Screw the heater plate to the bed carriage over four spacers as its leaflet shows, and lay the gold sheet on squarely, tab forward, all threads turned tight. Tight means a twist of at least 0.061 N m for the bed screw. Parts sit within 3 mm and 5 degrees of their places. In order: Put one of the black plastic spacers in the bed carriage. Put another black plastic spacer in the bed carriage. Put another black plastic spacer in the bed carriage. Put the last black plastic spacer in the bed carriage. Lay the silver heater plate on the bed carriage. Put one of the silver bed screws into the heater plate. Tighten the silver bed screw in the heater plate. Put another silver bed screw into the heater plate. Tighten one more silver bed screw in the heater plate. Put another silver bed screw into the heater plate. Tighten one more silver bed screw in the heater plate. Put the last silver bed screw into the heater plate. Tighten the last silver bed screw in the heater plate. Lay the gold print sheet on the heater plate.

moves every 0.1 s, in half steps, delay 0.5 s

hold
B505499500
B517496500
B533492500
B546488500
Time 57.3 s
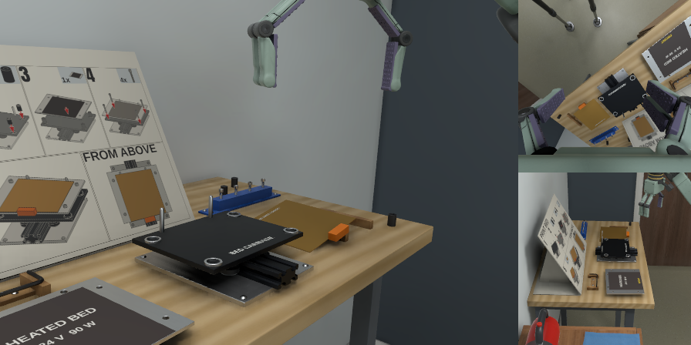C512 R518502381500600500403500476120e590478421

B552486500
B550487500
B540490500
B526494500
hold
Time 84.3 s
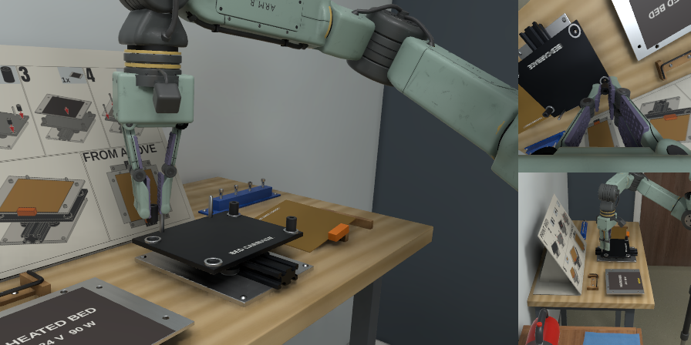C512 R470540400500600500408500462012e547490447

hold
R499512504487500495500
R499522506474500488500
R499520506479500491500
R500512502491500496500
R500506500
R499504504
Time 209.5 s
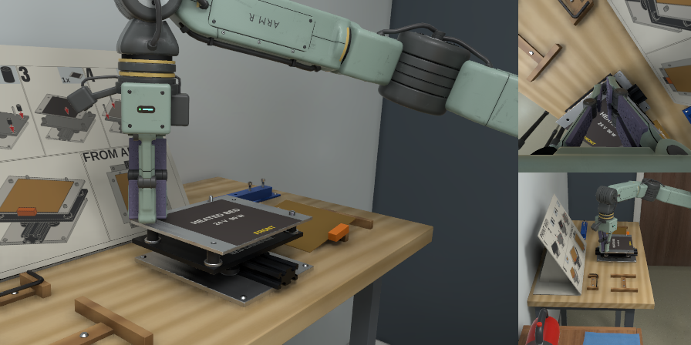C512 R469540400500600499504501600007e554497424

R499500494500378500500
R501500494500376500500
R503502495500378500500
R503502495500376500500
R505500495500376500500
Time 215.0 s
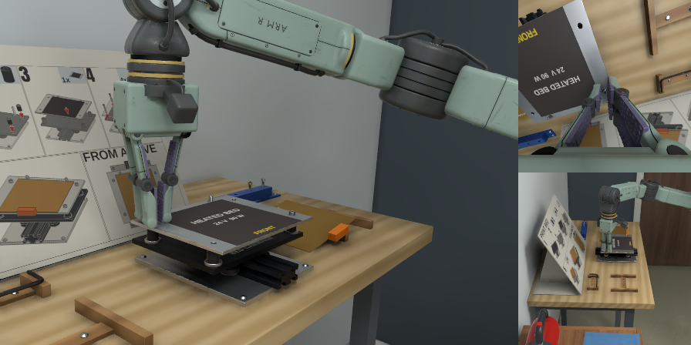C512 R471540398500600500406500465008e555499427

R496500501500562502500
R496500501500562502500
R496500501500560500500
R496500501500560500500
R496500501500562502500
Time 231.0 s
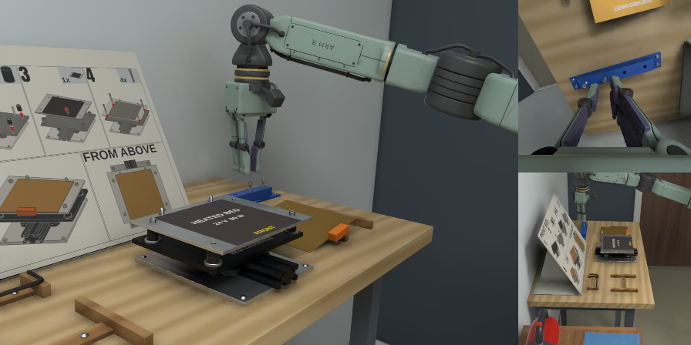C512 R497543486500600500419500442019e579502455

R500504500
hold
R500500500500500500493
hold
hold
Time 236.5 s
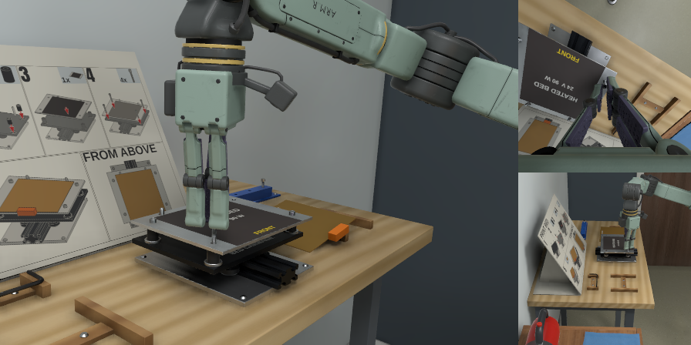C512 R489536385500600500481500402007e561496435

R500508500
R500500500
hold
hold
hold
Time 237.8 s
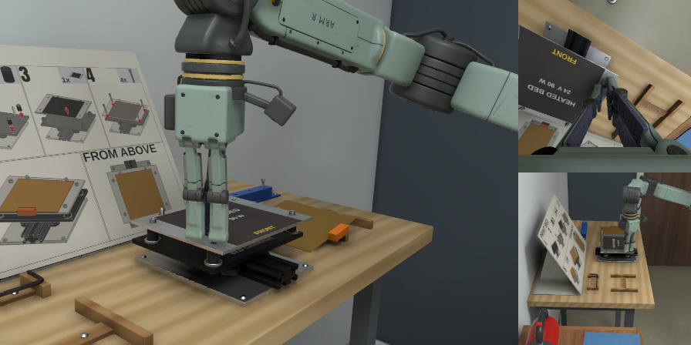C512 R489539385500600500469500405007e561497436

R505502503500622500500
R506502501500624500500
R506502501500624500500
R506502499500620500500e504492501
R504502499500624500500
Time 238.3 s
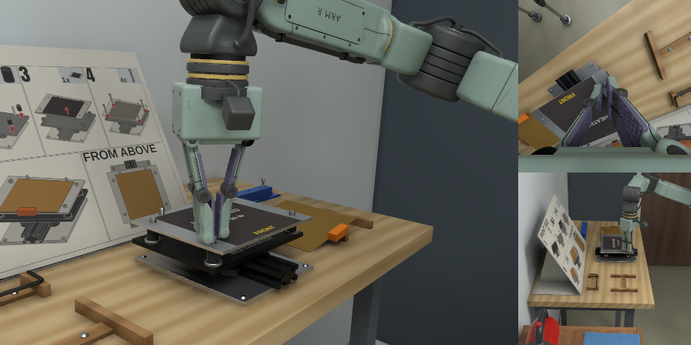C512 R490539386500600500401500485007e564492437

R503502497500622500500e500496498
R503502497500622500500e496506499
R501502496500622498500
R501502496500624500500e497502497
R499502496500622500500e496504499
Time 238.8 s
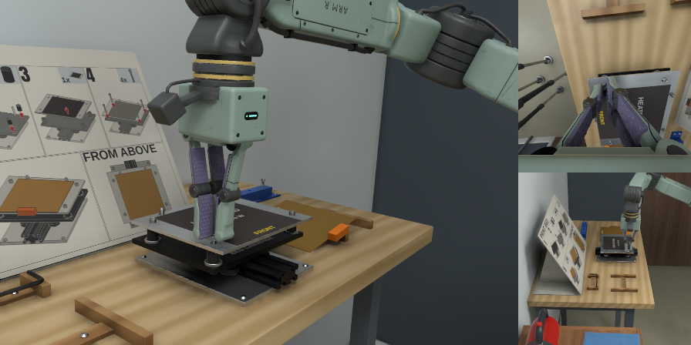C512 R491539385499600499444500583007e566488436

R497502497500622500500
R497502497500624500500e495504495
R496502499500622500500
R496502499498606500506e497504497
R500502500500522500500
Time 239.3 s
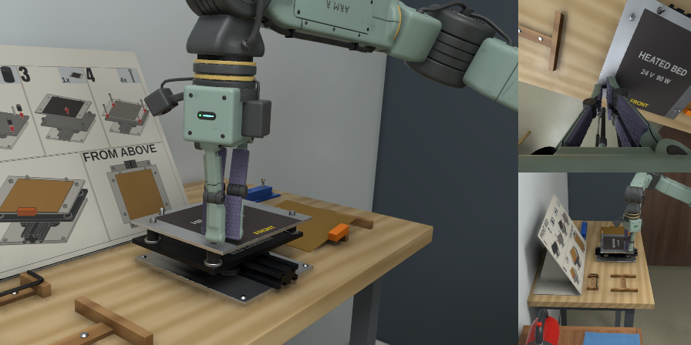C512 R491539384499600500550500586007e565488436

R503502503500432500500
R505500503500386500500
R505500503500380498500
R503500503500378500500
R501500504500376500500
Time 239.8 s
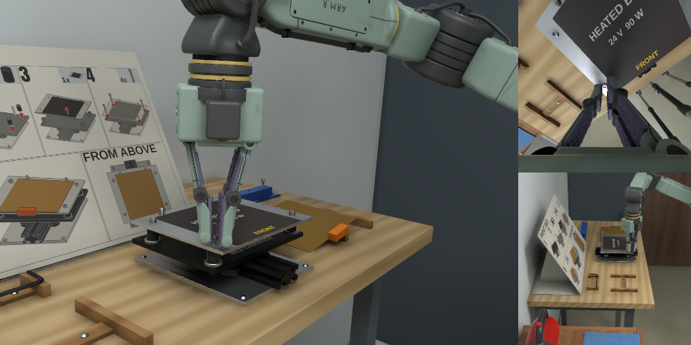C512 R490540383500600500596500529013e564489435

R501500504500378500500e494526507
R501500506502376500500
R499500506502378500500
R497500505500378500500
R495500503500376500500e500502500
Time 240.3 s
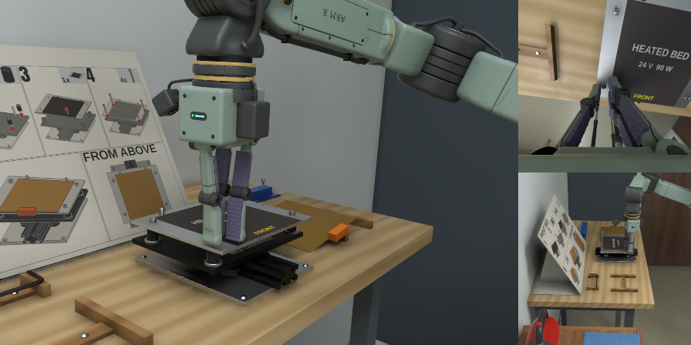C512 R491539384500600499528501596013e563495437

R495502503500378500500
R495500503502380500500
R493500503502378500500
R494500501500378500500e499490496
R494500499500378500500e501482494
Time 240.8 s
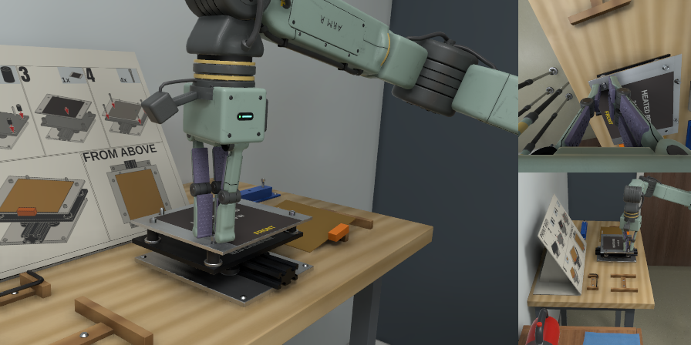C512 R491540386500600499425500566013e562499438

R496498499502378500500
R495500497500376500500
R495500495500378500500
R497502493500394500487e497488493
R500500498502478500500
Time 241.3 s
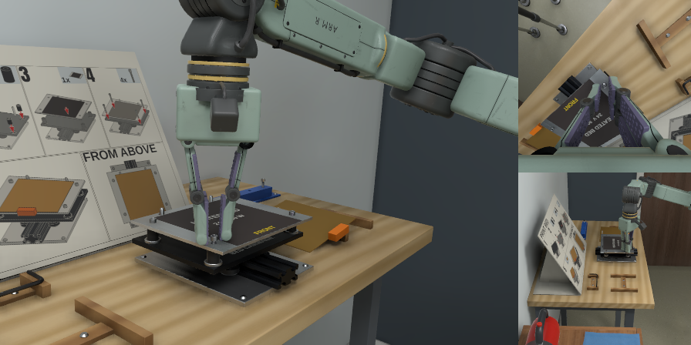C512 R489539386500600500407500463013e562498437

R503498505500566500500
R505500507500614500500
R505500505500620500500
R505500503500624500500
R505500503500624500500
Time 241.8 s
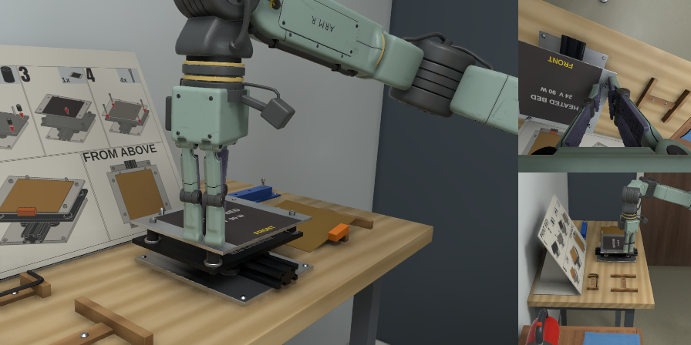C512 R489540385499600500458500409007e561497436

R506500501500622500500
R506500501500622500500
R506500499500622500500
R505500497500622500500e504490499
R505500497500620500500
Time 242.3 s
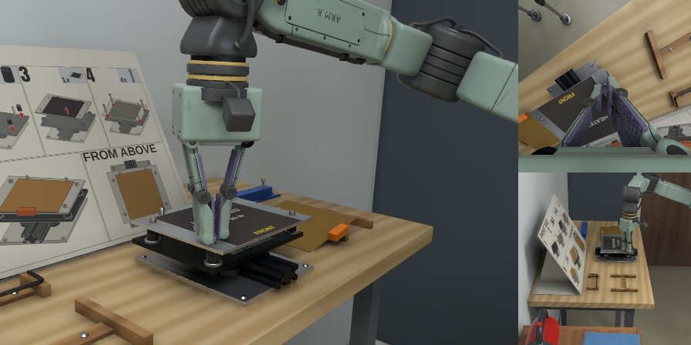C512 R490540386500600500401500486007e564492437

R503500497500622500500e500500500
R501500496500624500500e500506502
R501500496500624500500
R499500496500622500500e497502497
R497500495500624500500
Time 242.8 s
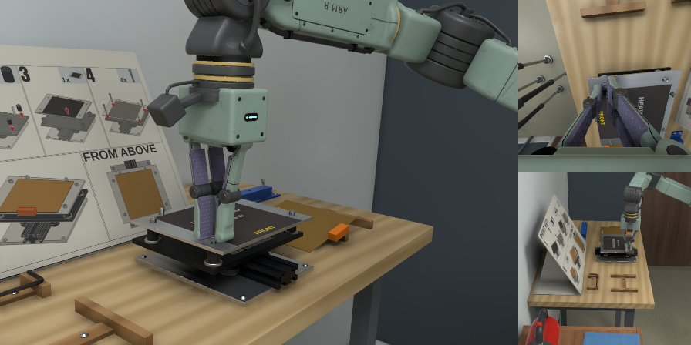C512 R491540385500600500453500589007e565488436

R497500497500622500500e497502497
R495500497500622500500e495506497
R494500499500622500500
R494500501500606500510e496508499
R500500502502526500506e492526507
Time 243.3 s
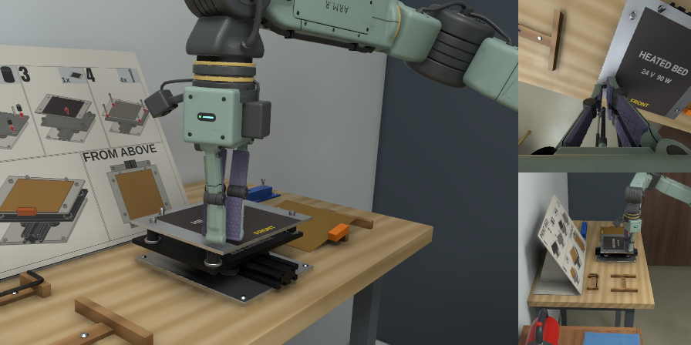C512 R491540384500600500550500586007e565488435

R503500503502432500500
R505500503500386500500
R505500503500378500500
R503500503500378500500
R501500504500378500500
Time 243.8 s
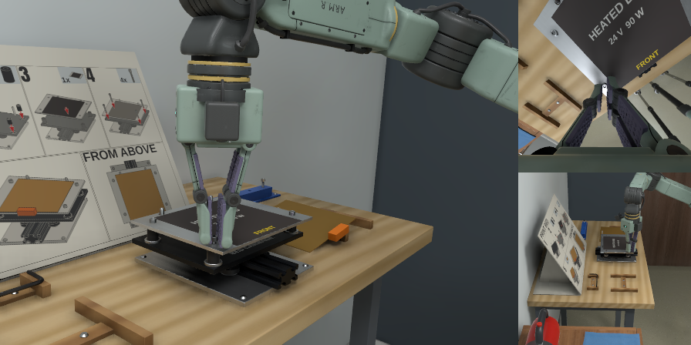C512 R490540383500600500598500520011e563491435

R501500504500376500500
R501502506500376500500
R499502506502376500500
R497500505502378500500e500500500
R497500503500378500500
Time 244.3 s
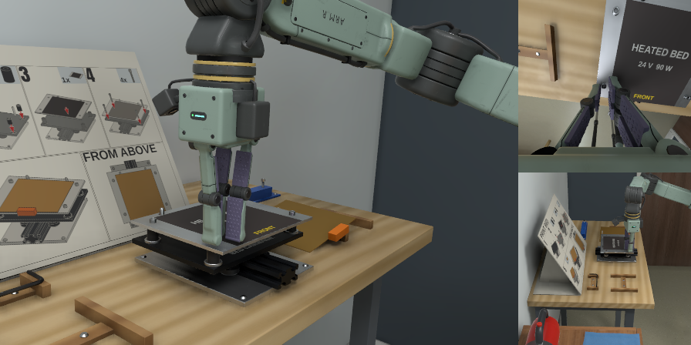C512 R491539384500600500528500596013e563496437

R497500503500380500500
R495500503500380500500
R494500501500378498500e497494493
R494500501502378500500e498482491
R494498501502376500500
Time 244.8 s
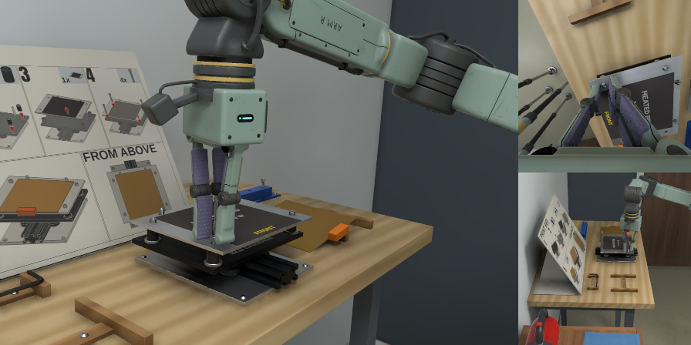C512 R491540386500600500425500566013e562499438

R494500499500378500500
R495500495500376500500
R497502495500378500500e497488493
R497500495500386500500
R498498498500428500500
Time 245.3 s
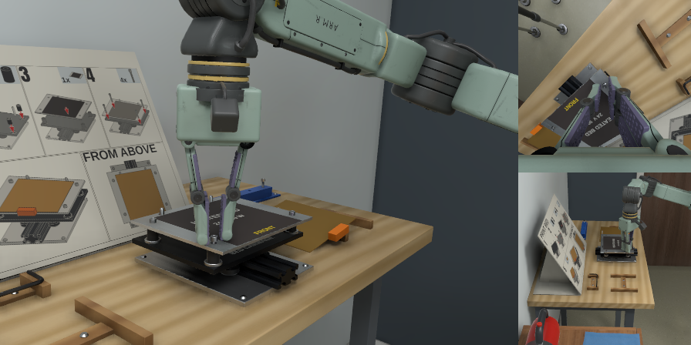C512 R490540386500600500407500463013e562499437

R498500498
R500500500500496500500
hold
R500500500500508500487
R500500502500550500500
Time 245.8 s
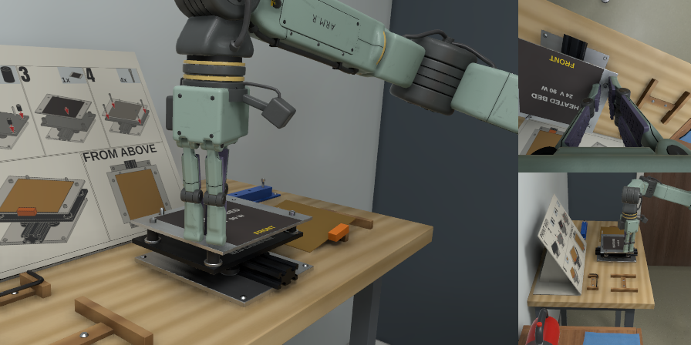C512 R489540385500600500480499402013e561499436

R501500504500596500500
R503500505500620500500
R505500505500622500500
R505500503500620500500
R507500504500624500500
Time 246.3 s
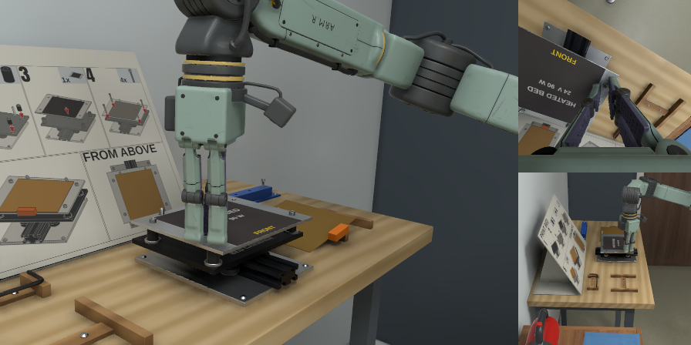C512 R488540385500600500468500405010e561498436

R506500501500624500500
R506500499500622500500
R506500499500620500500
R505500497500624500500
R503500497500622500500e502496498
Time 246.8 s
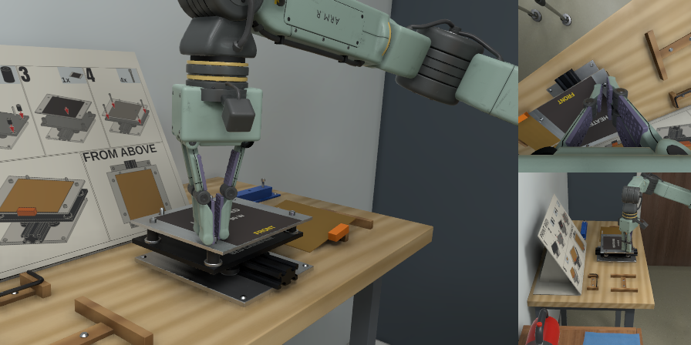C512 R490540386500600500401500486007e563493437

R503500497500624500500
R501500496500620500500e498508502
R499500496500620500500
R499500496500622500500e501492496
R497500495500622500500e497502497
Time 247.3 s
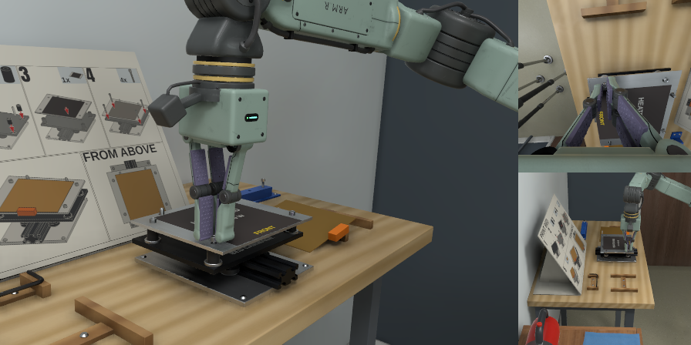C512 R491540385500600500455500589007e565489436

R497500497500624500500e497504497
R495500497500622500500e499498496
R494500499500622500500e497504497
R494500501500606500510
R500500502500522500506
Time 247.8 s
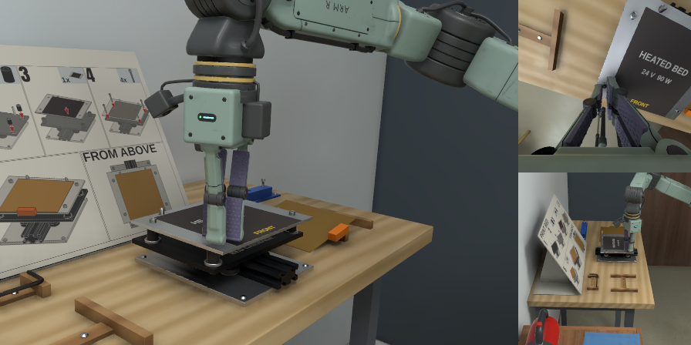C512 R491540383500600500560500580007e565488436

R503500503502432500500
R505502503500386500500
R505500503500380500500
R503500505500376500500
R503500505500376500500
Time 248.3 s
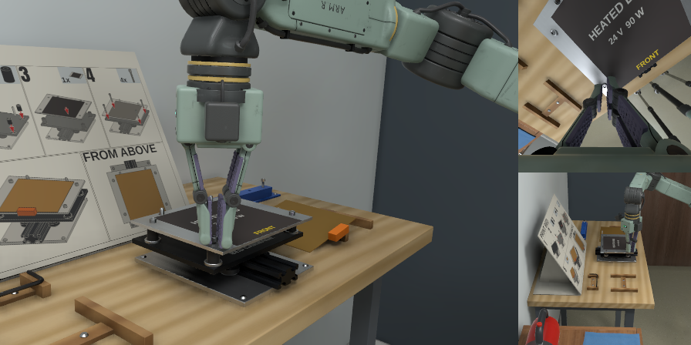C512 R490540383500600500598500520011e564488435

R501502504500378500500
R501500504500376500500e493528505
R499500506500378500500
R497500505500380500500
R495500505502378500500
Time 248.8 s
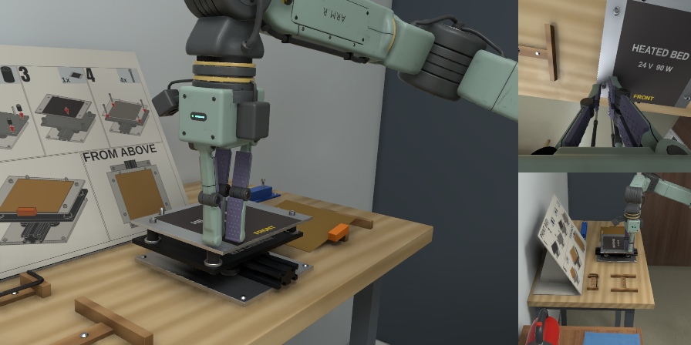C512 R491540384500600500517500599013e563494437

R495500503502378500500e500492498
R496500501500380500500
R496498501500378500500
R494502501500376500500
R494500501502376500500e497492493
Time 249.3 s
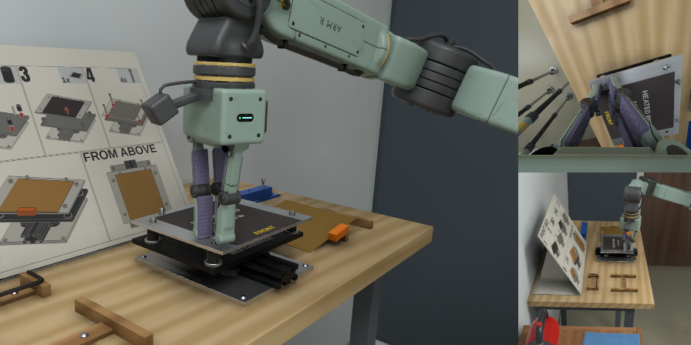C512 R491540386500600500425500566013e562500438

R494500499502378500500e499486494
R495498497500378500500
R495502495500376500500
R497502495500394500487e497500495
R500500498500476500500
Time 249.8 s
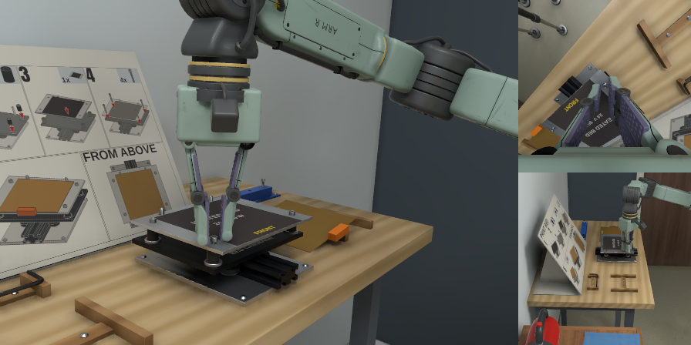C512 R489540386500600500407500462013e561500437

R502498502500566500500
R503500505500614500500
R505500505500622500500
R505500503500622500500
R505500503500624500500
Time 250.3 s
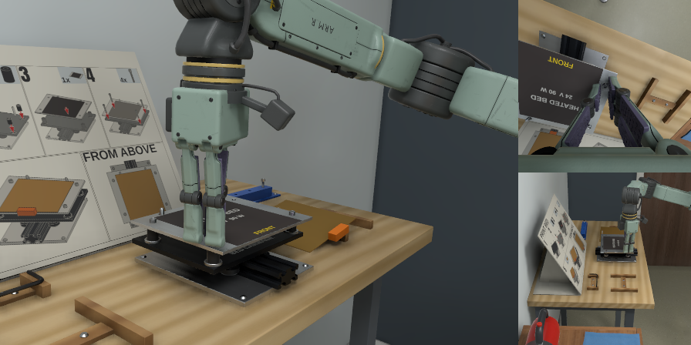C512 R488540385500600499466499406008e561499436

R506500501500624500500
R506500501500620500500
R506500499500622500500
R505500497500620500500
R505500497500624500500e504490499
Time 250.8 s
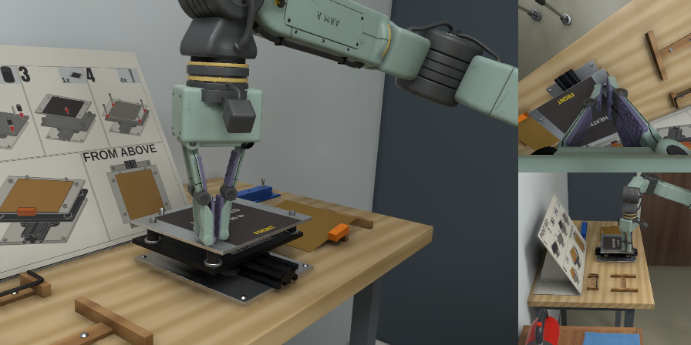C512 R490540386500600500401500487007e563494437

R503500497500624500500
R501500496500622500500e501492496
R499500496500620500500e496506499
R499500496500620500500
R497500495500624500500e498502498
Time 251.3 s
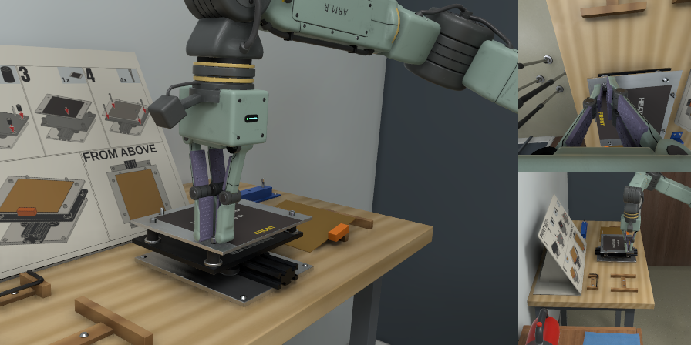C512 R491540385500600500444500583007e565489437

R497500497500624500500e495506497
R497500497500616500500
R496500499500590500500
R498500502500558500500e496508501
R498500502500544500500e493520505
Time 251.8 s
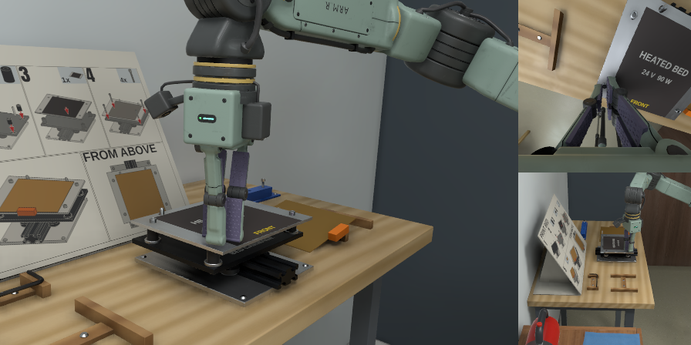C512 R491540384500600500551500586007e565488436

R498500502500540500500
R498500502500540500500
R498500502500530500510
R502500502502474500506
R505500503502414500500
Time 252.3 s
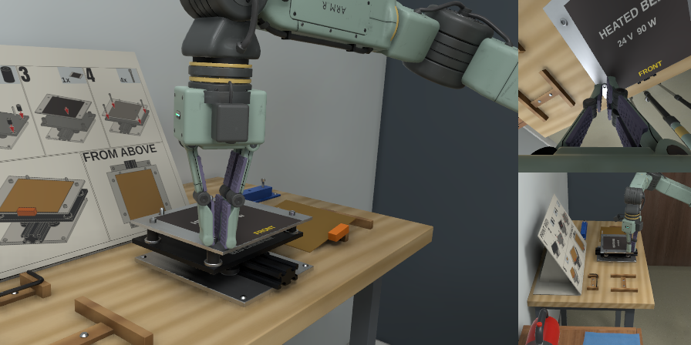C512 R490540383500600500596500530007e564489435

R505500503500384500500
R503500503500380500500
R503500503500376500500
R503502505500376500500
R501500506500376500500
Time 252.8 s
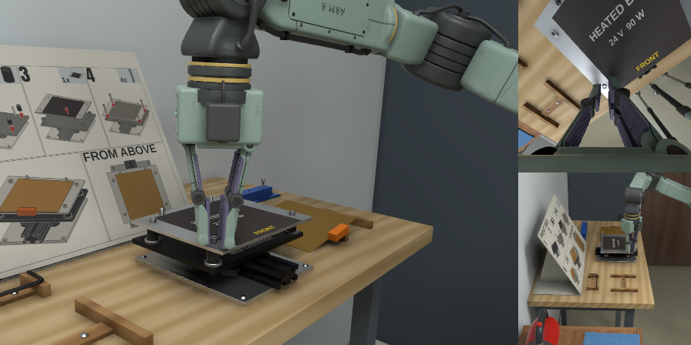C512 R491540383500600500588500548013e564490435

R501500506500376500500
R499500504500378500500
R497502505502378500500e492524500
R497500505502376500500e494512499
R495500503500380500500e500494498
